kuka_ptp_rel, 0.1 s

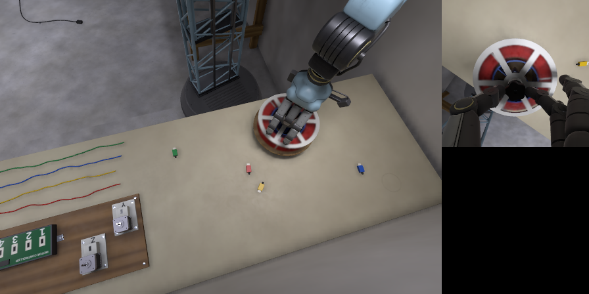R joints -27 70 -46 115 -93 -42 167, 605 -112 133, 0 -1 -100, 41 -91 1, 39, tips 0 -32 176, 30 95 176, 0 30 178, -30 96 176. Torso joints 816. Base. Camera 774 -499 726, -29 20 -94, 51 86 2

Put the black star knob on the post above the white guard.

PTP_REL {A1 0.25, A2 -0.14, A3 0.20, A4 0.09, A5 0.28, A6 0.07, A7 -3.11}
GRIP(39.8)
SET_thumb({thumb_x 0.0, thumb_y -1.4, thumb_z 0.1})
